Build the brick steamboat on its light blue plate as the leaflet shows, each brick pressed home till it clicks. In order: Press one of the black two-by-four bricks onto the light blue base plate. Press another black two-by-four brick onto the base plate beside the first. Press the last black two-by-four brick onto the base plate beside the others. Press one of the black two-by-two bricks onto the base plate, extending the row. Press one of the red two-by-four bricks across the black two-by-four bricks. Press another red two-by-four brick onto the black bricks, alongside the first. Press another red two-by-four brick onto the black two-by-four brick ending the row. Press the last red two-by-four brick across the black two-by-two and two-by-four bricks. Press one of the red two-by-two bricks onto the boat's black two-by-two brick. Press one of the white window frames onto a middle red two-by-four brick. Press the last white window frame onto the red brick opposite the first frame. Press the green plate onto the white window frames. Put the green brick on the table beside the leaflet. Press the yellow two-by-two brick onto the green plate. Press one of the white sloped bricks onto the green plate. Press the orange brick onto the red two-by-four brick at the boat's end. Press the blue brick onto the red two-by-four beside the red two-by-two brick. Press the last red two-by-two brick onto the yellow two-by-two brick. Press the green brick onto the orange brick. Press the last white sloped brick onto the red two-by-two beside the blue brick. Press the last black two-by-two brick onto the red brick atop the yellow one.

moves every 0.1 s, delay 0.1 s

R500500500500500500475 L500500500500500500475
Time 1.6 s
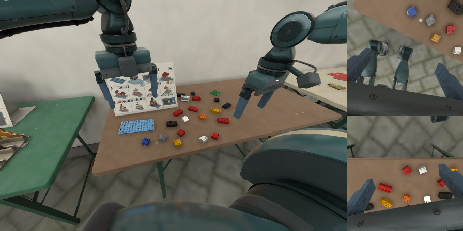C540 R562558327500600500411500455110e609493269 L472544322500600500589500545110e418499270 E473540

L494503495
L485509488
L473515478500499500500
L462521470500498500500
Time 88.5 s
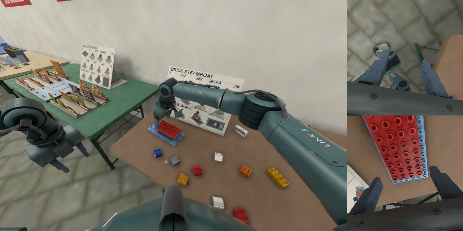C540 R485602362481597515440501420085e558543311 L418594302500600500552500586053e365536248 E500540

R562490488e561493488 L564508502500488500500
R564496487 L563508502500487500500
R564497486 L563508502500487499500
R564497486 L563508502501487499500
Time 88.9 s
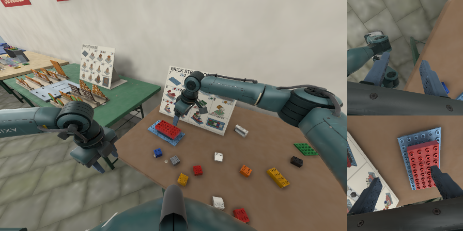C540 R510595357480597516440501420085e583539306 L445598303499600500537501593053e376530276 E500540

R565497486 L564508503501487499500
R565497487e547497466 L564508503500487499500e558501547
R563497487500499500500e542495464 L563508502500487500500e560502540
R561496488500493500500 L564508502500486500500e562504533
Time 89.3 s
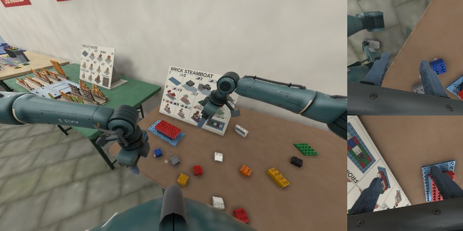C540 R538593351480597515440501420085e605539293 L472601303500600500519500598053e398530299 E500540

R557497490500484500500 L563508502500487499500
R548497494499474499500e517499479 L563508503500488499500
R539498496499466499500e509497488 L563507503500488499500
R535499499500461499500 L561508503500490500500
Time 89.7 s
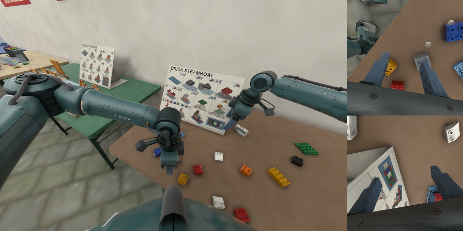C540 R562591347478597511459500409085e618539280 L499604304500600500500500600053e426532310 E500540

R534499501500460499500 L557510502500494500500
R534498505500460500500 L541512502501497499500
R532500510500461500500 L523515502501499499500
R532504518501465499500 L509511503
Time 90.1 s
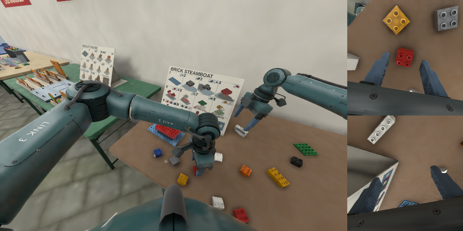C540 R577591348476597496516500401085e618540280 L523609304500600500490500599053e449537312 E500540

R530509523501470499500
R521517518500482499500 L500500501
R509523510e490504510
R503517504501499499500
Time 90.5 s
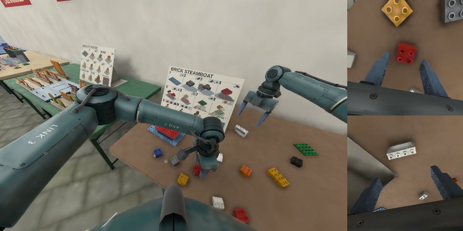C540 R589595355480597486554500416085e611541288 L525612304500600500489500599053e452539311 E500540

hold
hold
hold
L499511500
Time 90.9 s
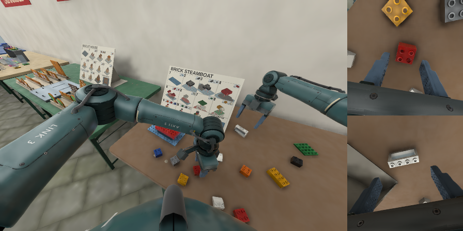C540 R590599356480597487555500417085e610541289 L525612305500600500490500599053e452539311 E500540

L498520500500501500468
L499516499
hold
hold
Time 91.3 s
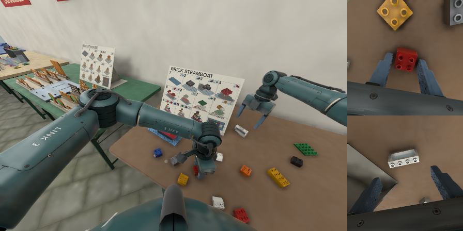C540 R590599356481597487555500417085e610541289 L525617304500600500490500600039e452542311 E500540

hold
hold
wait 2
L496487502
L489475506
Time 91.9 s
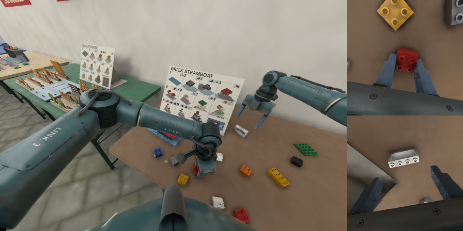C540 R590599356481597487555500417085e610541289 L525617304500600500490500600031e452542311 E500540

L472474516500504500500
L456480526500509500500
L449485534499514500500
L450488539499519501500
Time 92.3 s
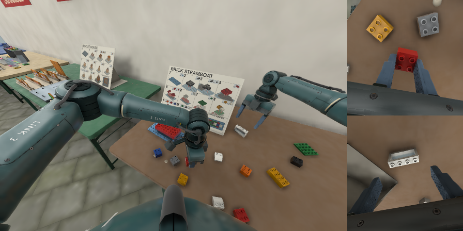C540 R590599356481597487555500417085e610541289 L514607311501600501497499600031e439536312 E500540

L453489545500521501500
L457489549500522500500
L462489551500522500500
L467490554500522500500
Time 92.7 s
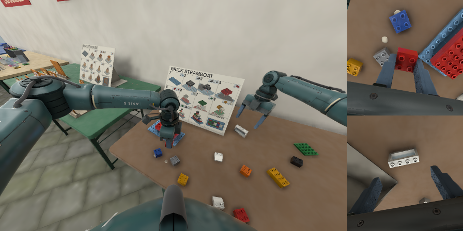C540 R590599356481597487555500417085e610541289 L494602330501600500526500597031e422533310 E500540

L471491558500522500500
L474493559501520500500
L479503556501514500500
L483514549501508500500
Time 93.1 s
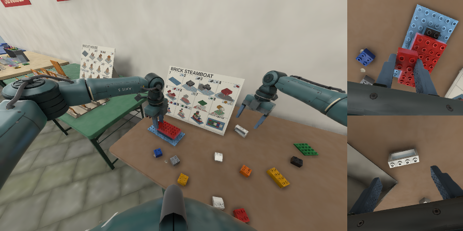C540 R590599356481597487555500417085e610541289 L481598355501600499554500584031e421534309 E500540

L490524532
L496526514
L500518503
hold
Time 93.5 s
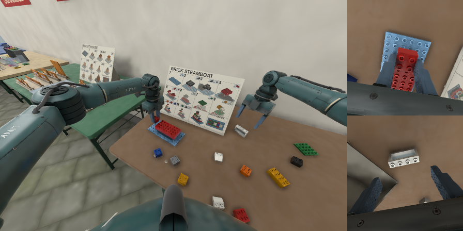C540 R590599356481597487555500417085e610541289 L476606369501600500560500580031e428540311 E500540

hold
hold
L503501498
L505503496500501500500
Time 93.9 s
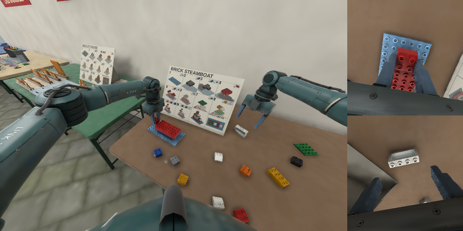C540 R590599356481597487555500417085e610541289 L476608369501600500560499580031e428541311 E500540

L504504497
L502504499
L501504500
L501504500
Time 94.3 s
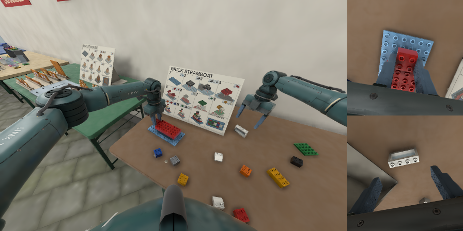C540 R590599356481597487555500417085e610541289 L477609368501600500561499579031e429542311 E500540

L501507500
L500510499
L500510499
hold
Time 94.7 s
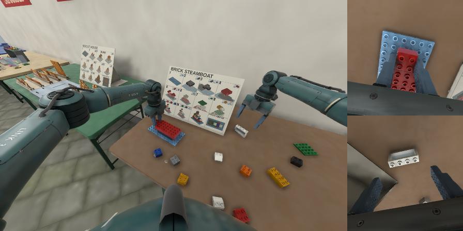C540 R590599356481597487555500417085e610541289 L477611369500600501561499580031e429543311 E500540

hold
L500505499
L500502499499500500510
L500501499
hold
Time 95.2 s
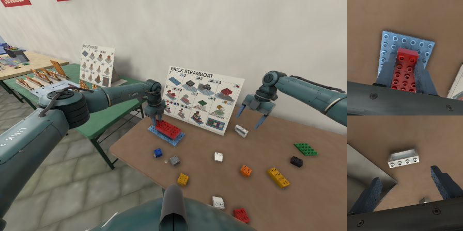C540 R590599356481597487555500417085e610541289 L477611368500600500561500580036e429542311 E500540

hold
hold
hold
R500486500 L500486500
R499470500 L496473499
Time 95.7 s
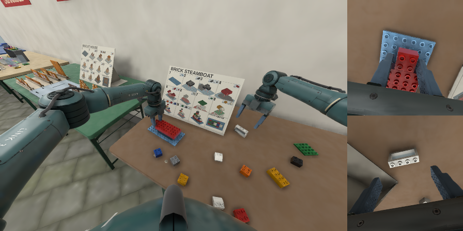C540 R590599356481597487555500417085e610541289 L477611368500600500561500580041e429543311 E500540

R492453499 L482465492
R484445500 L466468484
R475442506 L454479477500499500500e447482482
R472445512501498498500 L448491471500498500500
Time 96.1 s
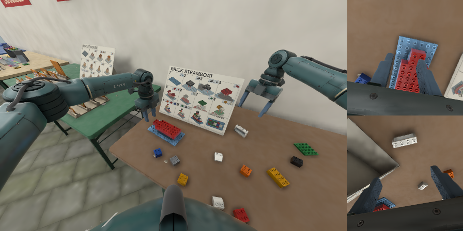C540 R585578357481597487555500417085e610535289 L467597364500600500561499580041e419536309 E500540

R479452522509492489500 L446498465500498500500
R490459531517486479500e476468513 L448499461500498500500
R498464536522483475500 L452498458499498500500
R501466538524481475500 L453498455499498501500
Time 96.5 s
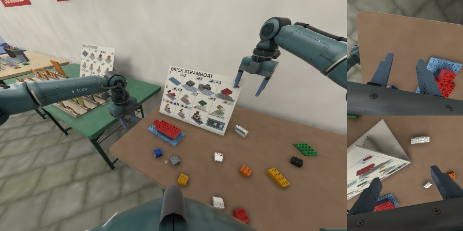C540 R578558367502600502567501425085e600523296 L445596349501600501558499581041e395532296 E500540

R502469540526481477500 L455499452499498501500
R502471539526483481500 L459499451499498500500
R503475535520488487500 L461500449499498500500
R502480528513492492500 L462499448500498501500
